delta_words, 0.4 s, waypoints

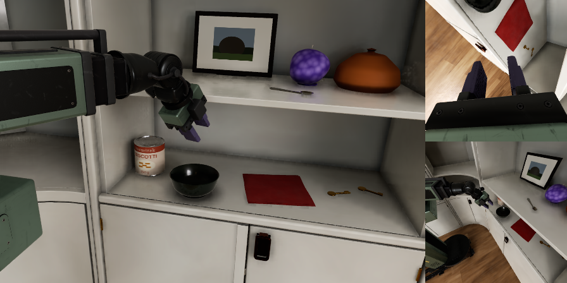R -29 247 752, 37 80 47, 44 -59 67, 36. Camera 506, 1 35 94, 100 -4 0

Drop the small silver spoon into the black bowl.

R up 106 away 1 tipnear 1 tipleft 1
